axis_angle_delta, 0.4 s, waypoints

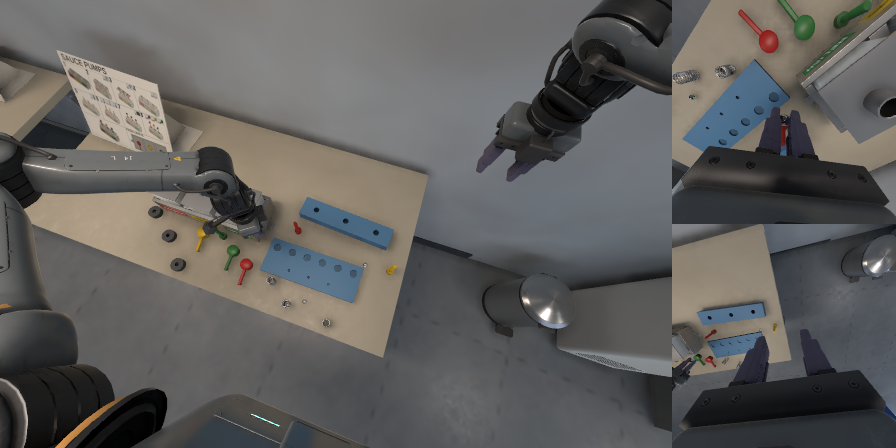R 570 -180 459, 1 0 -100, -2 -100 0, 46. L 383 320 157, 0 0 -100, 80 61 0, 14. Base. Head 19 69. Camera 213 18 868, 34 12 -93, 32 -95 0

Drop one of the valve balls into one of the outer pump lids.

right position: 0.1 0.0 0.0
left position: 5.0 7.7 3.7; rotation: 0.86 0.40 0.30 0.4; gripper: 0.8
base: 0.0 0.0 0.0
head: -0.1 -0.1
